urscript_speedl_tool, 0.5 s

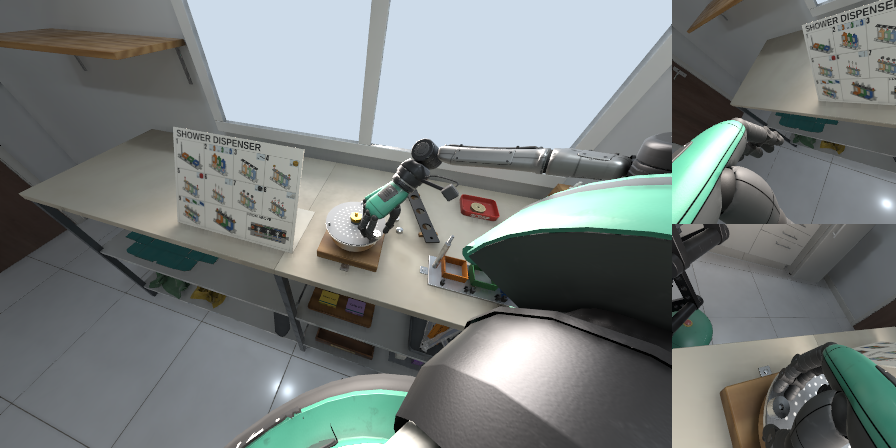R 119 445 394, 1 100 1, -91 1 -42, 33, tips 15 23 124, 24 70 126, 6 70 126, -10 40 66, -22 39 59. L -361 164 127, 0 100 0, 53 0 -85, 96, tips 15 12 123, 21 -106 124, 4 -106 125, -13 -107 122, -28 -104 102. Base. Head -32 45. Camera 555, 1 72 69, 100 -2 0

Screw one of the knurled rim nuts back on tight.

speedl(in_tool([-0.002, -0.001, 0.000, 0.00, 0.01, -2.04]), a=5) # right
rq_move(167) # right
set_thumb([0.000, 0.000, 0.000]) # right
set_index([0.000, 0.000, 0.000]) # right
set_middle([0.000, 0.000, 0.000]) # right
set_ring([0.000, 0.000, 0.000]) # right
set_little([0.000, 0.000, 0.000]) # right
speedl(in_tool([0.000, 0.000, 0.000, 0.00, 0.00, 0.00]), a=5) # left
rq_move(0) # left
set_thumb([0.000, 0.000, 0.000]) # left
set_index([0.000, 0.000, 0.000]) # left
set_middle([0.000, 0.000, 0.000]) # left
set_ring([0.000, 0.000, 0.000]) # left
set_little([0.000, 0.000, 0.000]) # left
set_base([0.000, 0.000, 0.000])
set_head([0.00, 0.00])
